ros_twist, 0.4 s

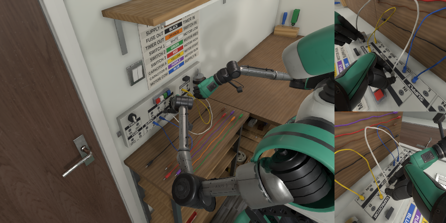R 568 -148 195, 83 -16 -54, -2 95 -30, 1, tips 14 35 125, 16 58 126, 7 45 66, -10 42 58, -21 41 53. L 619 25 173, 82 20 -53, -2 94 33, 1, tips 15 -35 125, 16 -58 126, 7 -45 66, -10 -42 59, -22 -40 53. Base. Camera 26 596 831, 56 -54 -63, -74 -66 -9

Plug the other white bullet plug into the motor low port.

right_twist: {linear: {x: 0.000, y: 0.000, z: 0.000}, angular: {x: 0.00, y: 0.00, z: 0.00}}
right_gripper: {position: 0.000}
right_thumb: {thumb_x: 0.000, thumb_y: 0.000, thumb_z: 0.000}
right_index: {index_x: 0.000, index_y: 0.000, index_z: 0.000}
right_middle: {middle_x: 0.000, middle_y: 0.000, middle_z: 0.000}
right_ring: {ring_x: 0.000, ring_y: 0.000, ring_z: 0.000}
right_little: {little_x: 0.000, little_y: 0.000, little_z: 0.000}
left_twist: {linear: {x: 0.040, y: -0.003, z: -0.002}, angular: {x: -0.02, y: 0.03, z: -0.06}}
left_gripper: {position: 0.000}
left_thumb: {thumb_x: 0.000, thumb_y: 0.000, thumb_z: 0.000}
left_index: {index_x: 0.000, index_y: 0.000, index_z: 0.000}
left_middle: {middle_x: 0.000, middle_y: 0.000, middle_z: 0.000}
left_ring: {ring_x: 0.000, ring_y: 0.000, ring_z: 0.000}
left_little: {little_x: 0.000, little_y: 0.000, little_z: 0.000}
cmd_vel: {linear: {x: 0.000, y: 0.000}, angular: {z: 0.000}}
